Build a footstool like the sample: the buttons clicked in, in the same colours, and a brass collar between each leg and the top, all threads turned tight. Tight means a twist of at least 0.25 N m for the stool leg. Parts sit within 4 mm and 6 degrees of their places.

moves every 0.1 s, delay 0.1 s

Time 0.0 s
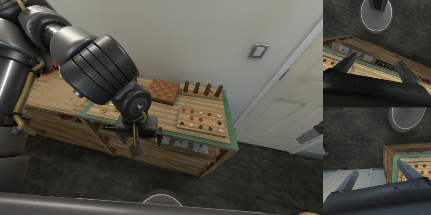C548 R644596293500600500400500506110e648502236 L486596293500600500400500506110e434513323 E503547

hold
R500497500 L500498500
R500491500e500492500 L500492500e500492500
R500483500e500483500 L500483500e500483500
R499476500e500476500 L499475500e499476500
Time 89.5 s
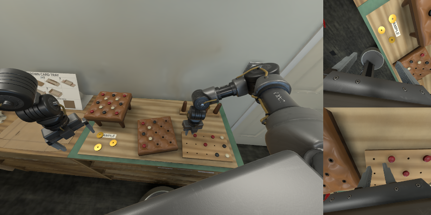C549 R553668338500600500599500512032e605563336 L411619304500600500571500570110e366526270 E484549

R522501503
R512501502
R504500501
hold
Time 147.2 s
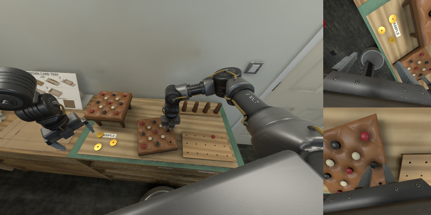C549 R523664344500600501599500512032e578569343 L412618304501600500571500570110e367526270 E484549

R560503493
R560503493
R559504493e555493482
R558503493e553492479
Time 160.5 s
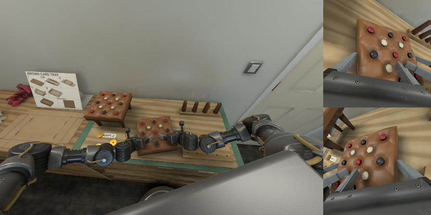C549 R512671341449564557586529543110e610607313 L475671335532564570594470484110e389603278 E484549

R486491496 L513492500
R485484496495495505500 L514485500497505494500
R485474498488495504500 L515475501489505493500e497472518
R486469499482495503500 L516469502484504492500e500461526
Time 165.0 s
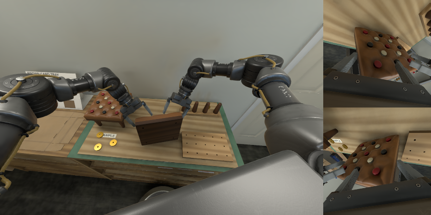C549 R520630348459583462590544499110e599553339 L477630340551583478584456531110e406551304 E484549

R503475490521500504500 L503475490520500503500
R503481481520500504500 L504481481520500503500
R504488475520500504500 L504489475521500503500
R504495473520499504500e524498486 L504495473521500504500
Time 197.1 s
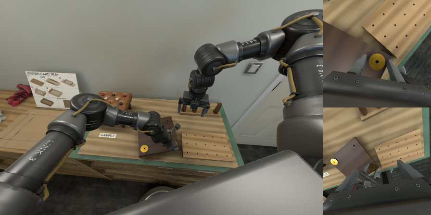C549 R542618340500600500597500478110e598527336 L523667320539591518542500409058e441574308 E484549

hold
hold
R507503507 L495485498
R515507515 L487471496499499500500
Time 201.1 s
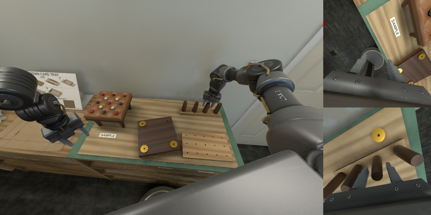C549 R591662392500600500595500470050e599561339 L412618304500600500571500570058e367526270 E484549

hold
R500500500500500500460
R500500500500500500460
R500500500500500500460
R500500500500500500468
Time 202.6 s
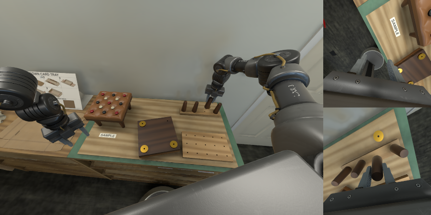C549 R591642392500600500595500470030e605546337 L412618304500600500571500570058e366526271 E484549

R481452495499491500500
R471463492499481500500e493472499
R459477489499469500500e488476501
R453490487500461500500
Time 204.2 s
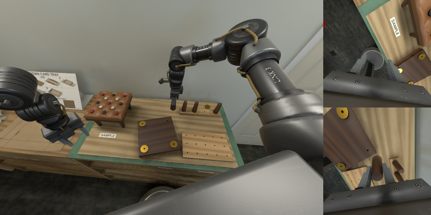C549 R517632372500600500498500600030e562534344 L412618304500600500571500570058e367526270 E484549

R444508486500459500500
R445509485500460500500
R445509485500459500500e451510491
R445508485500459501500
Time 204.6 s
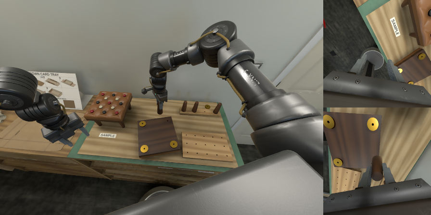C549 R495636367500600500444500583030e540536341 L412618304500600500571500570058e367526270 E484549

R450508486500463501500
R456508489501467501500
R470511492501477500500
R484514495500487500500
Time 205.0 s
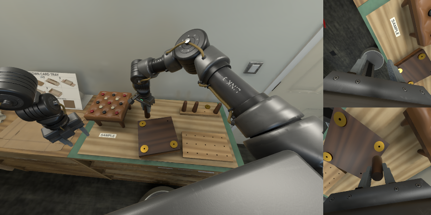C549 R476639362500600500411500546030e524539335 L412618304500600500571500570058e367526270 E484549

R495512498
R500506500
R501502501
hold
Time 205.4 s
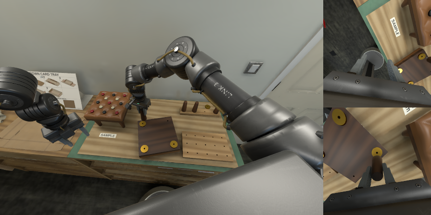C549 R473643361500600500408500540030e521542335 L412618304500600500571500570058e367526270 E484549

hold
hold
hold
hold
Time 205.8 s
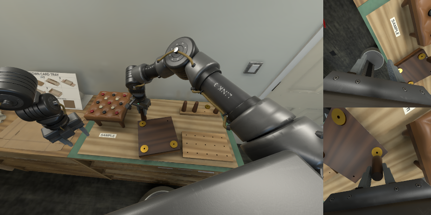C549 R473643361500600500409500540030e522542335 L412618304500600500571500570058e367526271 E484549

hold
hold
R500500499500498500500
R498500497500495500500
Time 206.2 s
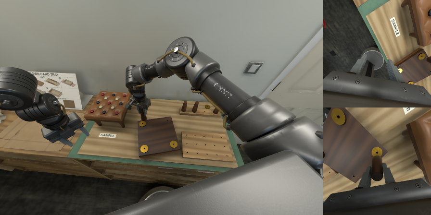C549 R473643361500600500408500540030e521542335 L412618304500600500571500570058e367526270 E484549

R497500495500493500500
R496500494500492500500
R497500495500493500500
R497500495500493500500
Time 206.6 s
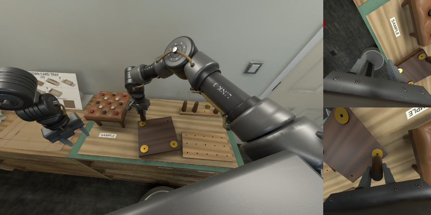C549 R472644359500600500405500530030e520541334 L412618304500600500571500570058e367526270 E484549

R497500495500492500500
R496501495500492500500
R497501495500493500500
R498503496500495500500
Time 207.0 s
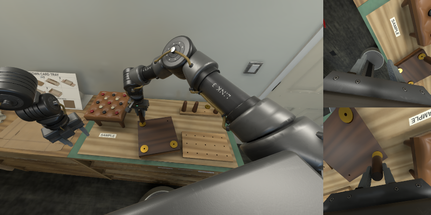C549 R470644357500600500402500520030e519541333 L412618304500600500571500570058e367526270 E484549

R499504498500497500500
R500505499
R500506500
R500506500
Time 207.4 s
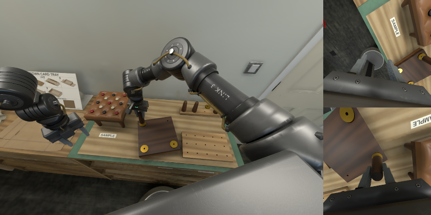C549 R470646356500600500402500518030e518542333 L412618304500600500571500570058e367526270 E484549

R500506500
R500505500
R500506500
R500506500
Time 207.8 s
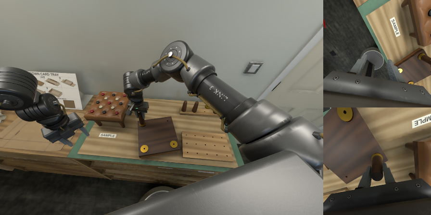C549 R470649357500600500402500518030e518544333 L412618304500600500571500570058e367526270 E484549

R500506500
R500505500
R500505499
R500506500
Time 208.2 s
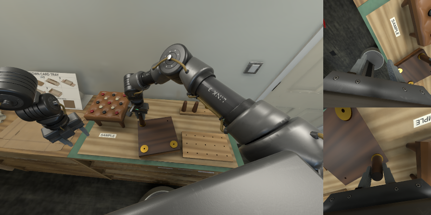C549 R470651357500600500402500518030e517546333 L412618304500600500571500570058e367526271 E484549

R500507500
R500500500
hold
hold
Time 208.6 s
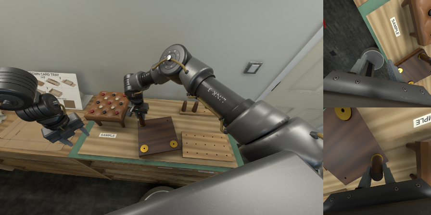C549 R470650356500600500402500518030e517546333 L412618304500600500571500570058e367526270 E484549

hold
hold
hold
R500501500501524500500
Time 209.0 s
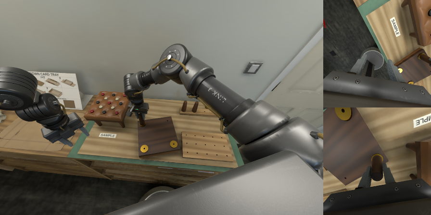C549 R470650357500600500402500518030e517546333 L412618304500600500571500570058e367526271 E484549

R500501500501549500500
R500501500500563500500
R500501500500565501500
R500501500500565501500
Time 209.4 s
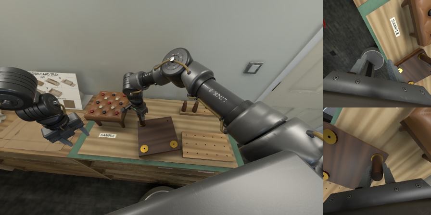C549 R470651357500600500440500580030e520551334 L412618304500600500571500570058e367526270 E484549

R500501500500565501500
R500501499500565501500
R500501499500564500500
R500501499500565500500e503511500
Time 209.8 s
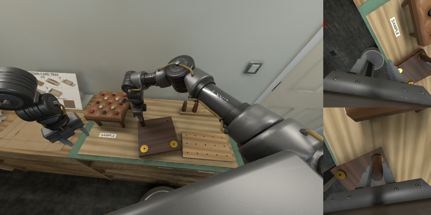C549 R470651357500600500524500597030e522557335 L412618304500600500571500570058e367526270 E484549

R500501499500565500500e500507500
R500501499500566500500e502504499
R500501499500565500500e501502499
R500501499500565500500e500499499
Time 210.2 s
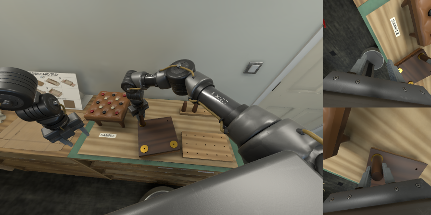C549 R470651357500600501590500543030e522559336 L412618304500600500571500570058e367526270 E484549

R500501499499561500517e500501499
R500501499499540500500
hold
R500501499500503500500
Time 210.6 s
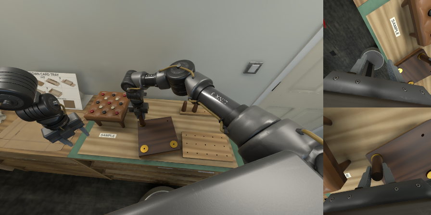C549 R470651356500600500599500487045e522560335 L412618304500600500571500570058e367526270 E484549

hold
hold
hold
hold
R500484500e502484502
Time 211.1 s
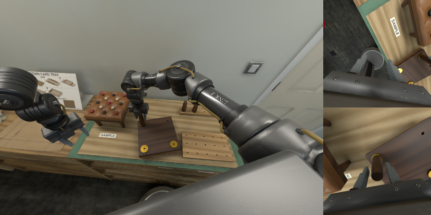C549 R470651356500600500599500487047e522560335 L412618304500600500571500570058e367526270 E484549

R502468500e505470505
R513461503500501500500e517464509
R527469506500503500503e529470512
R544484510500504500500e544481516
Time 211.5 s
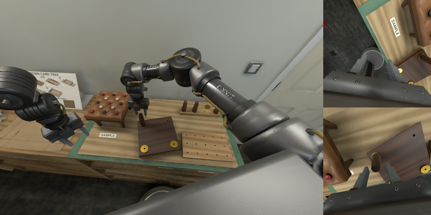C549 R475639358500600500599500485047e529548339 L412618304500600500571500570058e367526271 E484549

R554495512499504500500
R558502514499504500500
R557502514500505500500
R557502513500505500500
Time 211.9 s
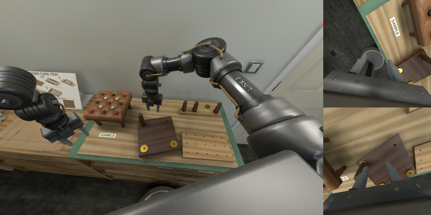C549 R496637363500600500598500479050e549545344 L412617304500600500571500570058e366525270 E484549

R557501512500505500500
R557502513500504500500
R557502514500504500500
R557503514500505500500e546496497
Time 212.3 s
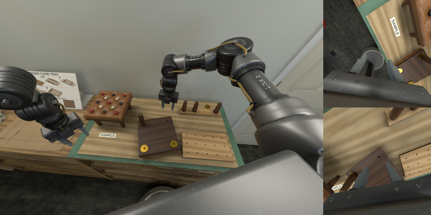C549 R519638368500600500596501473050e571545345 L412617304500600500571500570058e367526270 E484549

R557502514500505500500
R557502514500505499500
R558503513500505499500
R557501513500505500500
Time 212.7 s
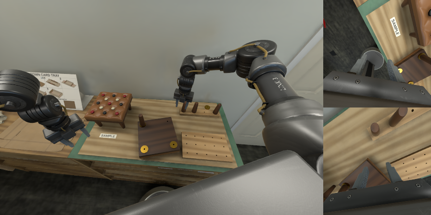C549 R542641374500600500594500466050e588546343 L412620304500600500571500570058e367527271 E484549

R557502513500505500500
R557502513500504500500
R557502514500504500500
R557501514500505500500
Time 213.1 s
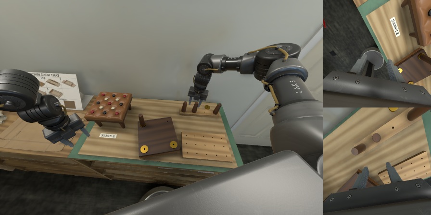C549 R565642379499600500592501460050e602547338 L412620304500600500571500570058e366527271 E484549

R557502513500505499500
R557502513500505499500e519499490
R557502513500505500500
R556502514500505500500
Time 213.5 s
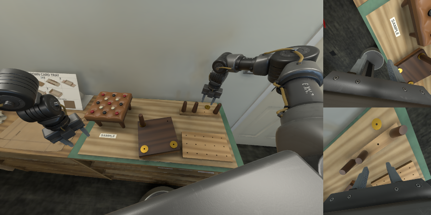C549 R588641384500600500589500454050e611546333 L412618304500600500571500570058e366526270 E484549

R555501513500504500500
R552503512500504499500
R546505511501504499500
R529512507
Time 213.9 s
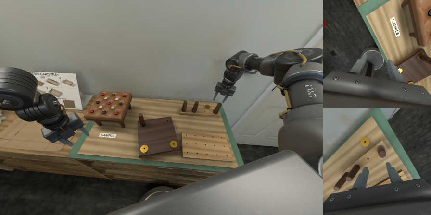C549 R608642389500600500586500449050e613549332 L412618304500600500571500570058e366526270 E484549

R514516503500501500500
R503513501
R500507500
hold
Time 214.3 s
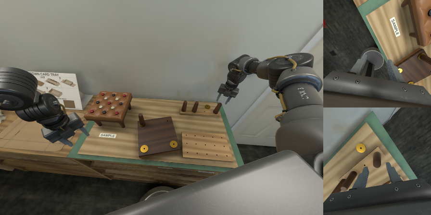C549 R612647390500600500586500448050e612553333 L412618304500600500571500570058e367526270 E484549

hold
R500500500
hold
hold
R500511499
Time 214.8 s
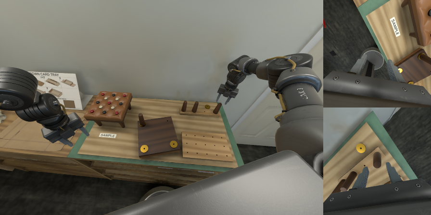C549 R612648390500600500586500448050e611553333 L412618304500600500571500570058e366526270 E484549

R500522499
R501529499
R500527501
R500524500
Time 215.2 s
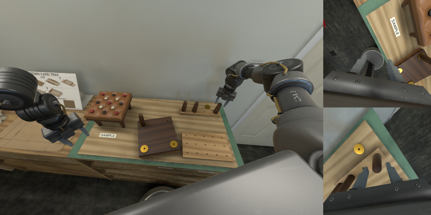C549 R612657390500600500586500448050e609559334 L412618304500600500571500570058e366526270 E484549

R500517500
R500509499
hold
hold
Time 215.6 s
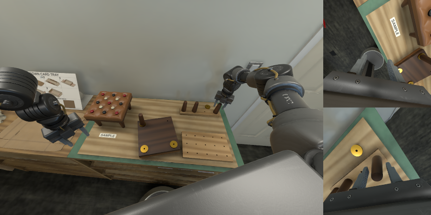C549 R612662390500600500586500448050e608563335 L412618304500600500571500570058e367526270 E484549

R500500500500500500460
R500500500500500500460
R500500500500500500460
R500500500500500500460
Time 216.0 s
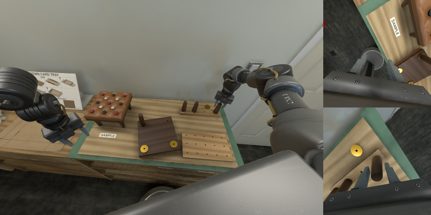C549 R612662390500600500586500448031e608563335 L412618304500600500571500570058e367526270 E484549

R500500500500500500469
hold
hold
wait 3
R499483499 L506501506500492500500
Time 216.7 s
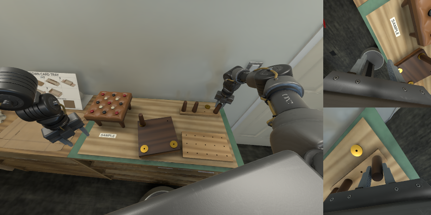C549 R612662390500600500586500448030e607563335 L412618304500600500571500570058e367526270 E484549

R496469497500497500500 L513503512500484500500
R486468490500484500500 L519504516500477500500
R475481481500468500500 L522504519500474500488
R466490474500458500500e519485489 L523504521500471500500
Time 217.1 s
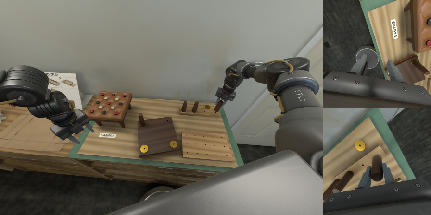C549 R607652386500600500595500467030e614553332 L418620310500600500549500587058e372527278 E484549

R463493473500455500500e515491491 L524505522500470500500
R462494473499454500500 L524505522501470500500
R462494473499454500500 L524506522501470500500
R461494472499454501500 L524505522500470500500
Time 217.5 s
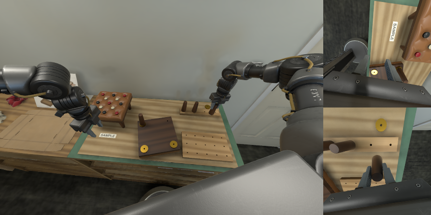C549 R592650376501600500595499530030e618550329 L428622319500600500509500600046e381530287 E484549

R462494472500455501500 L524506522500470500500e526504520
R463494472500455500500 L525505522500470500500e530496519
R462495471499454500500 L525505522501469500500e530497518
R463494472499455500500e491499506 L525504522501470500500e526503516
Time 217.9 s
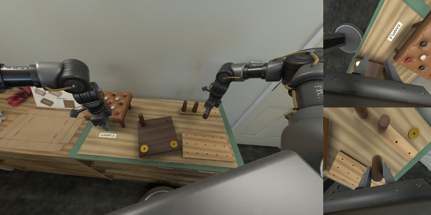C549 R577647364500600500559499580030e616546330 L438624327500600500468500595046e393530295 E484549

R462494472499454500500e489500507 L524506522500469500500e526509516
R462494473500455500500e485497509 L523505522500470500500
R462495473500455500500e481492511 L524505522500469500500
R462495472500455500500 L525505522501469500500
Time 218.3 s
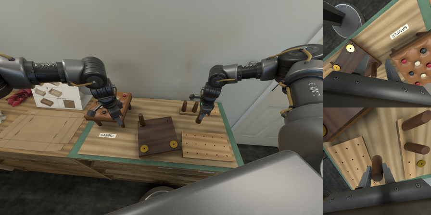C549 R562645353500600501500499600030e610545333 L448626336500600499432500573046e404534301 E484549

R463495472499455500500 L525506522501470500500e531505512
R461493472499454500500 L525505522501470500500e533503511
R462494472499454500500 L524505523500470500500e532507510
R463494473500455500500 L524505522500470500500e532514510
